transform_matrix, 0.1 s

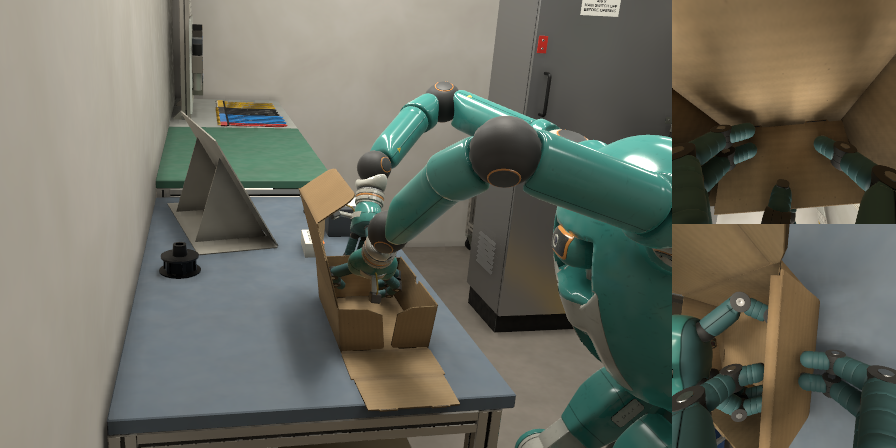R 524 -119 53, 16 60 -79, 21 -80 -56, 31, tips 0 -26 129, 12 23 130, -12 21 128. L 522 -101 31, 8 -68 -73, 99 1 11, 59, tips 0 40 138, 12 -37 138, -12 -36 138. Base. Camera 696 1137 566, -9 -95 -31, -100 8 5
right matrix: 0.965 0.213 0.156 0.524 0.081 -0.799 0.595 -0.119 0.251 -0.562 -0.788 0.053; gripper: 0.031; thumb: 0.000 -0.026 0.129; index: 0.012 0.023 0.130; middle: -0.012 0.021 0.128
left matrix: 0.066 0.994 0.083 0.522 0.736 0.007 -0.677 -0.101 -0.674 0.106 -0.731 0.031; gripper: 0.059; thumb: 0.000 0.040 0.138; index: 0.012 -0.037 0.138; middle: -0.012 -0.036 0.138
base: 0.000 0.000 0.000

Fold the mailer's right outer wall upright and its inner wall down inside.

right matrix: 0.962 0.234 0.140 0.519 0.082 -0.737 0.671 -0.114 0.260 -0.634 -0.729 0.061; gripper: 0.036; thumb: 0.000 -0.028 0.129; index: 0.012 0.027 0.130; middle: -0.012 0.025 0.131
left matrix: 0.061 0.995 0.077 0.521 0.738 0.007 -0.675 -0.103 -0.672 0.098 -0.734 0.031; gripper: 0.060; thumb: 0.000 0.039 0.139; index: 0.012 -0.039 0.140; middle: -0.012 -0.038 0.140
